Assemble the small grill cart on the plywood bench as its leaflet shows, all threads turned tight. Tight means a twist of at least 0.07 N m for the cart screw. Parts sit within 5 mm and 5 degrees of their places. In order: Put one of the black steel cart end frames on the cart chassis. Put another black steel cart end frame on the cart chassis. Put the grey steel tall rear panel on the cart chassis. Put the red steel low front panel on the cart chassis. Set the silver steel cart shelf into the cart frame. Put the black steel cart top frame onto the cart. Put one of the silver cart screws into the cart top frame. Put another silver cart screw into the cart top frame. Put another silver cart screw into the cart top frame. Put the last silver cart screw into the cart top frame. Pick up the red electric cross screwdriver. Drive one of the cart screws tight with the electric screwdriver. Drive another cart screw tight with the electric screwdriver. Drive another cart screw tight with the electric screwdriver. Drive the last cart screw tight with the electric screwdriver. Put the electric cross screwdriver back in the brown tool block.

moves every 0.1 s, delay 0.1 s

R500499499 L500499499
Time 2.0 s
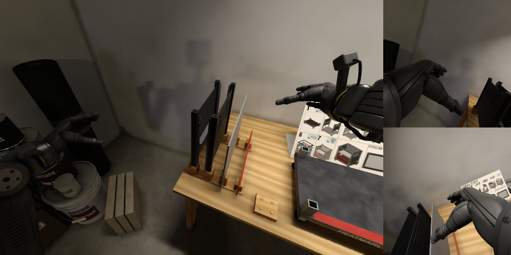C540 R560546340449552569580501560081t513490603i518589604m503590605r489590602l476588586e623537252 L431570337578535551542531415080t513510603i518411604m503411605r489410602l476412586e416622249 E506540

E491500
E467499
E433499
E399498
E373497
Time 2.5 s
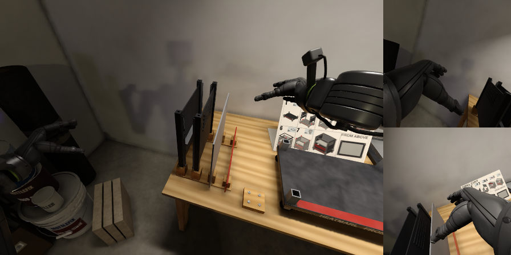C539 R535546351435552556566501575081t513490603i518589604m503590605r489590602l476588586e615537278 L410570320565536567559531426080t513510603i518411604m503411605r489410602l476412586e414622231 E494540

L500500499 E361497
E364497
E382497
E414498
hold
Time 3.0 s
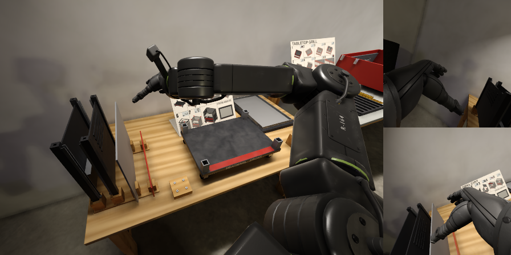C539 R458546350415552508510501599081t513490603i518589604m503590605r489590602l476588586e566538337 L374570252515536592591531473080t513510603i518411604m503411605r489410602l476412586e429622182 E458539

hold
hold
hold
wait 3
L501499499
R501497499 L501496499
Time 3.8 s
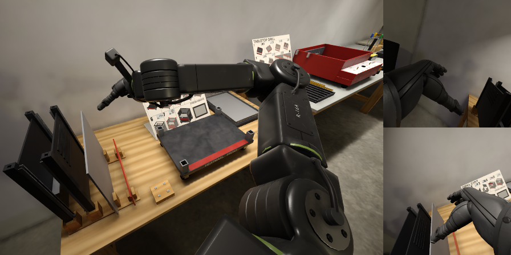C538 R444546344414552498498501600081t513490603i518589604m503590605r489590602l476588586e552538344 L372570237504536593594531484080t513510603i518411604m503411605r489410602l476412586e435622174 E451539

R501493499e499493500 L500492499e500493500
R501487499e499487500 L500487499e500487500
R500482499e499481500 L500483499e502482500
R501477499e499477500 L501478499e501478500
R501473499e499474500 L501473499e499474500
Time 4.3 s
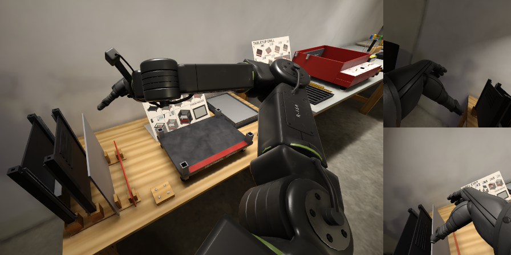C538 R444546344414552498498501600081t513490603i518589604m503590605r489590602l476588586e552538344 L372570237504535593594531484080t513510603i518411604m503411605r489410602l476412586e435622174 E451539

R501468499e499471500 L501468499e497471500
R501465499e499470500 L501465499e495469500
R500465499e499469500 L501466499e496469500
R500468499e499470500 L501468499e498470500
R501471499e499471500 L500471499e500471501
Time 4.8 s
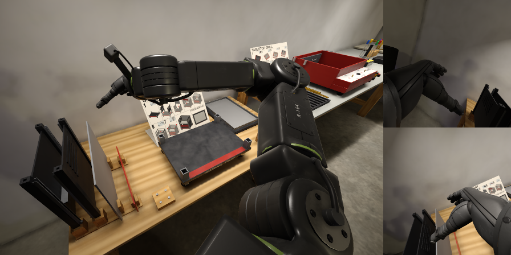C538 R444545344414552498498501600081t513490603i518589604m503590605r489590602l476588586e552538344 L372569237504536593594531484080t513510603i518411604m503411605r489410602l476412586e433623174 E451539

R501471499e500472500 L500471499e500471501
R501471499e500471500 L501471499e500471501
R501470499e500471500 L501470500e499471500
R501471499e500471500 L501471499e500472500
R501470499e499472500 L501471499e499471500
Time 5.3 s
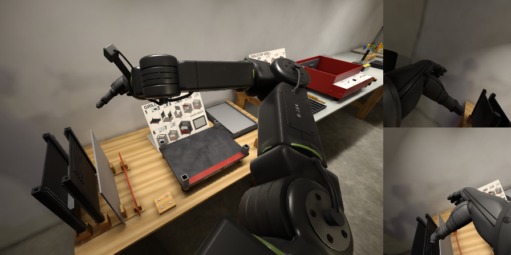C538 R444545344414552498498501600081t513490603i518589604m503590605r489590602l476588586e552538344 L372569237504536593594531484080t513510603i518411604m503411605r489410602l476412586e433623174 E451539

R501471499e499472500 L501472499e500472500
R501472499e499472500 L501472499e500472500
R501473499e500472500 L501473499e501472500
R501471499e499472500 L500471499e500472501
R501471499e499472500 L500471499e500471501
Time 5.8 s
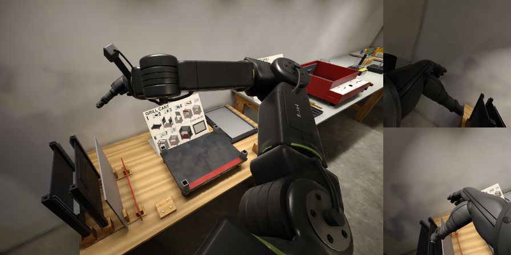C538 R444545344414552498498501600081t513490603i518589604m503590605r489590602l476588586e552538344 L372569237504536593594531484080t513510603i518411604m503411605r489410602l476412586e433622174 E451539

R500470499e499471500 L500470499e499471501
R500471499e499471500 L501471499e500471500
R501470499e499471500 L501470499e500471500
R501470499e500471500 L501470499e500471500
R501471499e500471500 L501471499e501471500
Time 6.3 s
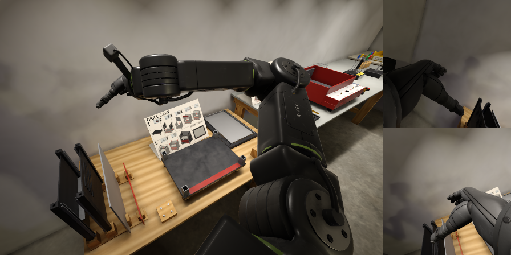C538 R444545344414552498498501600081t513490603i518589604m503590605r489590602l476588586e552538344 L372569237504536593594531484080t513510603i518411604m503411605r489410602l476412586e433623174 E451539

R501470499e500470500 L501470499e500471500
R501470499e500471500 L501471499e500471500
R501471499e500471500 L501471499e500471500
R501471499e499472500 L501471499e500472500
R501471499e499472500 L501471499e500472501
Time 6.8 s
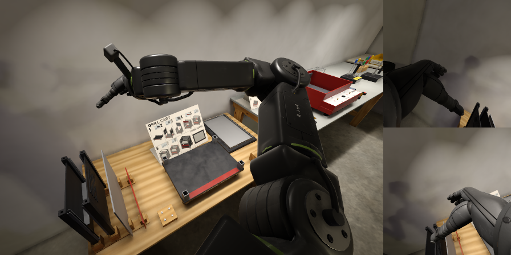C538 R444545344414552498498501600081t513490603i518589604m503590605r489590602l476588586e552537344 L372569237504536593594531484080t513510603i518411604m503411605r489410602l476412586e433621174 E451539

R501471499e499472500 L501472499e500472501
R501471499e499472500 L501471499e499472501
R501472499e499472500 L501473499e500472500
R501473499e500473500 L501473499e501473500
R501475499e500473500 L500475499e503473500
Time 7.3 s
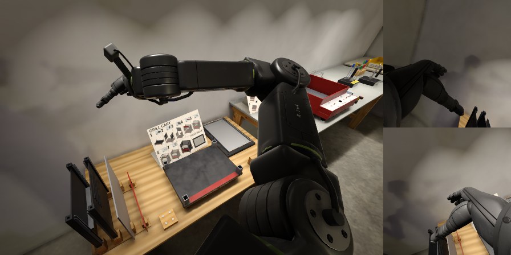C538 R444545344414552498498501600081t513490603i518589604m503590605r489590602l476588586e552538344 L372569237504536593594531484080t513510603i518411604m503411605r489410602l476412586e433622174 E451539

R501479499e500475500 L500479499e505475501
R501483499e500480500 L501483499e504480501
R501489499e499487500 L501489499e503487501
hold
hold
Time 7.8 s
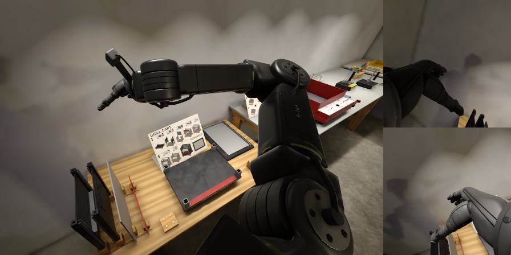C538 R444547344414552498498501600081t513490603i518589604m503590605r489590602l476588586e553538344 L372571237504536593594531484080t513510603i518411604m503411605r489410602l476412586e435622174 E451539

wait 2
R500499498
R498501495497499500500
R494505490492497500500
R489511484486494500500
R485516477479492501500e489506504
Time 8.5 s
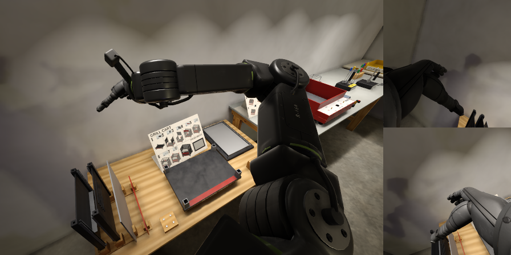C538 R443548342415552494497505600081t513490603i518589604m503590605r489590602l476588586e551538344 L372571237504536593594531484080t513510603i518411604m503411605r489410602l476412586e435622174 E451539

R481519469472490501500e486510506
R478520460464489502500e482513507
R476519452456488502500e478515507
R475514445448488503500e476518507 L501499499
R474507439441488503500e473523507
